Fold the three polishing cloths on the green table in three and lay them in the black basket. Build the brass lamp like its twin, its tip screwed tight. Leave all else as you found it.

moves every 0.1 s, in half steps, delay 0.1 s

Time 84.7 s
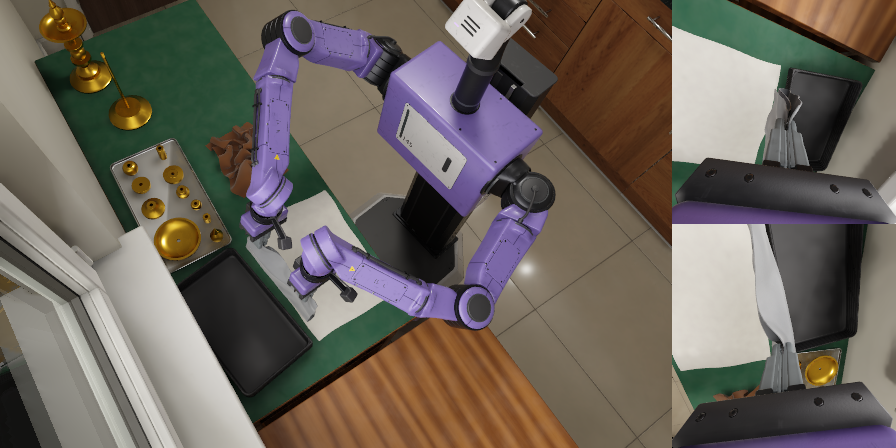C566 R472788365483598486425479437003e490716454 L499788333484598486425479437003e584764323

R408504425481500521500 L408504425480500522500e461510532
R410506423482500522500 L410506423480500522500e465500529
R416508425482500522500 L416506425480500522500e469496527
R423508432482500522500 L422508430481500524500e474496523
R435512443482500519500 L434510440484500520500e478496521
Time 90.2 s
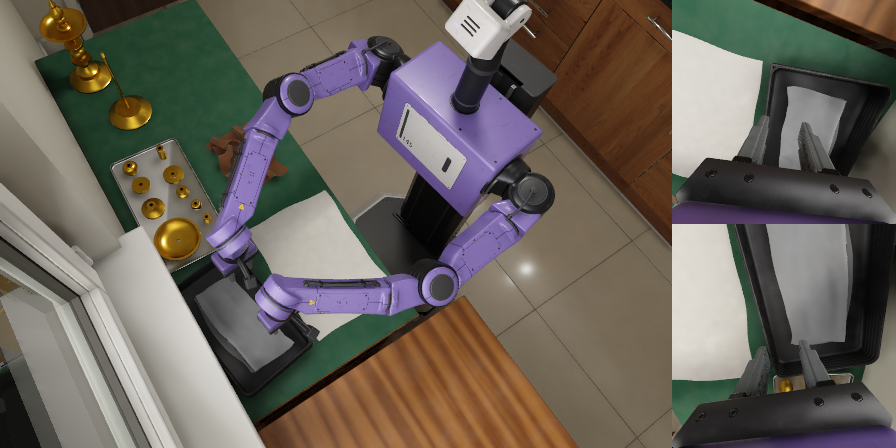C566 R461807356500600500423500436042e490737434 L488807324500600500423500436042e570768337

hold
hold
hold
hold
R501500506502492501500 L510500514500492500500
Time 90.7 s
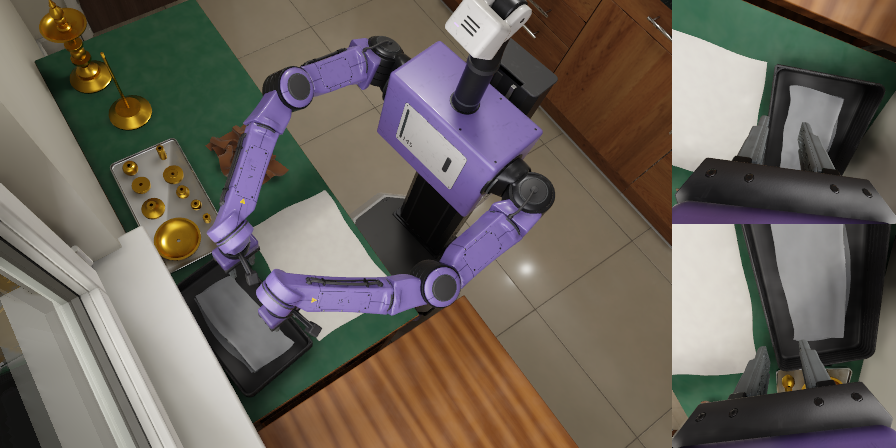C566 R462804357500600500423500436042e490734435 L489804325500600500423500436042e570766336

R500500510502482501500 L521500526500484500500
R501500516500472500500 L534502543500472500500
R502500518500464500500 L540502554500464500500
R504502519500460500500 L545504565500460500500
R506504519500460500500 L547506569501458498500
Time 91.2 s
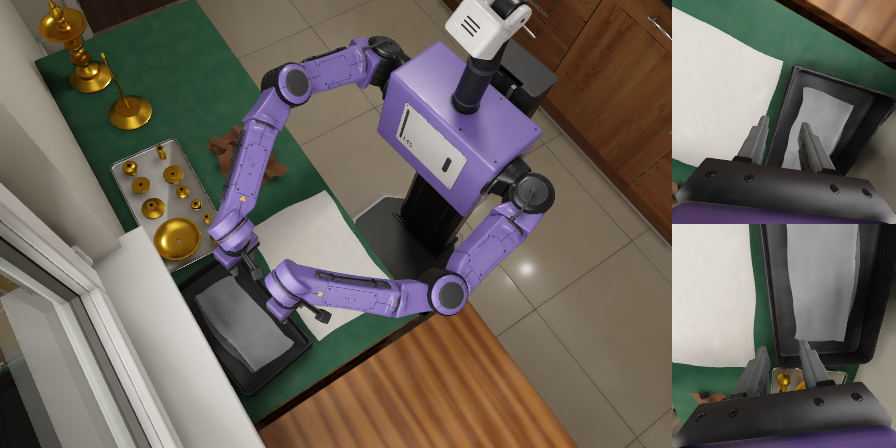C566 R462804359500600500433500425042e489733437 L493804331500600500433500426042e575769331

R509506518500460500500e494488515 L544508569501458498500e533502474
R512508518500460500500 L542510570501458498500e526500479
R513510516500458500500 L541512572501458498500e520500485
R516512516501458498500 L539512573501458498500e515498489
R517516514501458498500 L537514574503458499500
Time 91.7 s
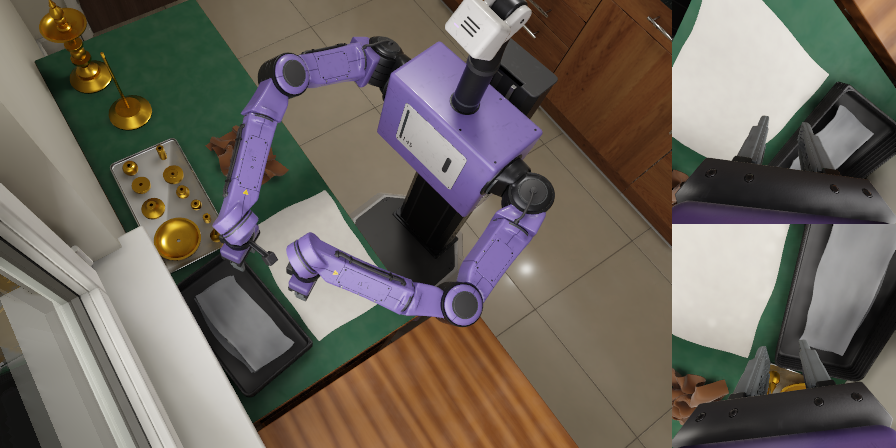C566 R464806363499600500460500409042e487731442 L503806346500600499459499409042e582769325

R517518514500458500500 L534518574503458499500
R520520514500460500500 L532520573503458499500
R523520513500460500500 L531520575501458498500e497494501
R524522514500460500500 L529522574500458500500e496498502
R525524513500458500500 L527524574500458500500e490502508
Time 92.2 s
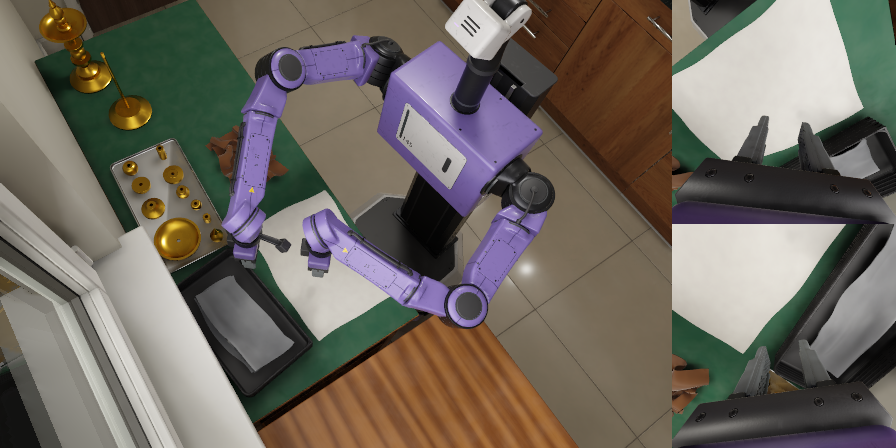C566 R468810366500600500490500400042e485731445 L510810362500600500490500401042e584768324

R527526514500458500500 L524528575500458500500
R529528515501458498500 L523528576501458498500
R533534515501460498500 L520534577503460499500e479504517
R536538515500460500500 L520538577502460501500e475510522
R539542514500460500500 L517542575502460501500e477516523
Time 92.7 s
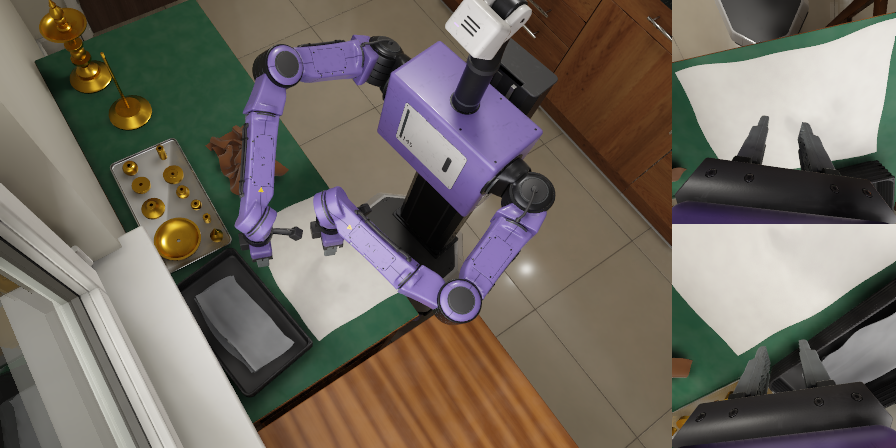C566 R474816369500600500522500402042e484732447 L516816378500600499522499402042e581767326

R534544514500462500500 L515542566500462500500e477512523
R528544512500470500500 L510542553500468500500e481516521
R520542509500478500500 L507542539500478500500
R514538507500484500500 L505540525502484501500
R511536505500488500500 L505536518502490501500
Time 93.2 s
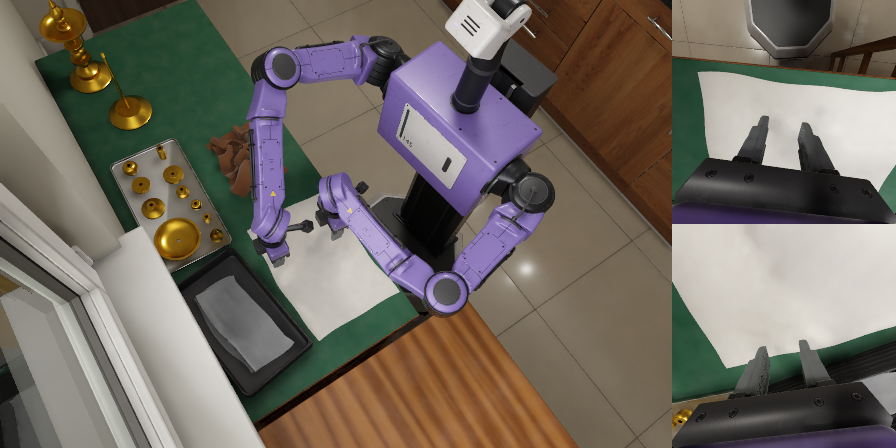C566 R481825372500600500547500411042e482734448 L519825392500600499547499412042e576771331

R508530503500492500500 L504530512500492500500
R504522501500494500500 L501522506500494500500
R502512501
L500504500
hold
